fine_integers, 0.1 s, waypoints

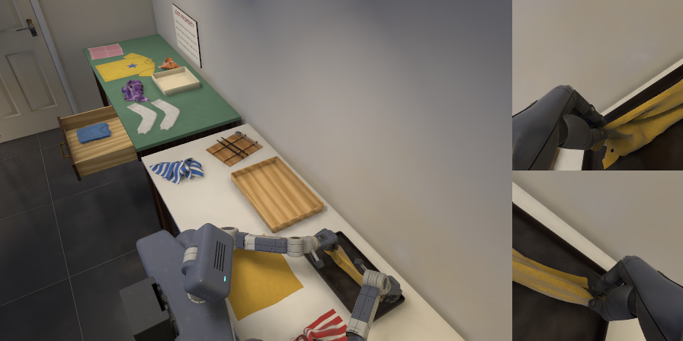R 702 -130 857, 0 0 -100, 100 1 0, 0, tips 14 40 125, 22 51 126, 4 50 126, -13 47 122, -27 49 109. L 662 120 889, 50 0 -87, -87 -1 -50, 0, tips 14 -38 125, 22 -50 126, 3 -49 126, -13 -47 122, -28 -49 109. Base. Camera -98 -537 2159, 37 65 -66, 87 -49 0
70199,-12960,85665,-22073,-22296,-32,0,1400,3989,12482,2204,5134,12600,369,4995,12568,-1275,4696,12172,-2726,4864,10930,66176,12041,88888,-19392,19187,-5117,0,1421,-3844,12549,2204,-4997,12557,289,-4861,12600,-1275,-4698,12182,-2794,-4851,10932,0,0,0

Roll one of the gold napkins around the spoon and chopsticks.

70200,-12964,85675,-22111,-22360,-19,0,1966,7622,10558,1870,2944,11530,487,3957,12019,-1274,4768,12170,-2711,4939,10929,66177,12081,89065,-19392,19180,-5116,0,1645,-6098,11665,1938,-3791,12077,406,-4370,12303,-1275,-4691,12182,-2784,-4847,10932,36,-68,-1
